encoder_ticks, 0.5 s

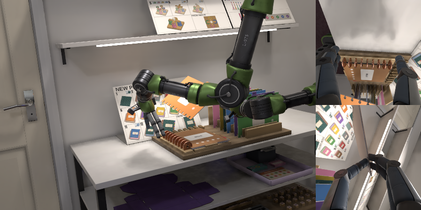R joints -76 0 83 -79 -75 57, 402 195 1012, 86 37 34, -49 46 74, 0, tips 0 -7 144, 12 6 146, -12 6 146. L joints 39 10 93 34 -79 142, 494 446 894, -1 -21 -98, 100 -7 0, 126, tips 0 75 146, 12 -74 147, -12 -74 146. Torso joints 696. Base. Camera -796 1016 1295, 89 -41 -21, -43 -90 -8
1187,2052,2995,1151,1190,2699,0,0,-7,144,12,6,146,-12,6,146,2488,2157,3107,2440,1150,3668,126,0,75,146,12,-74,147,-12,-74,146,696,0,0,2048

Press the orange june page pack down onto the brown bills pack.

1121,2082,2822,1202,1215,3028,0,0,18,129,12,-17,134,-12,-16,133,2488,2157,3106,2440,1150,3668,126,0,75,146,12,-73,147,-12,-74,146,696,0,0,2048
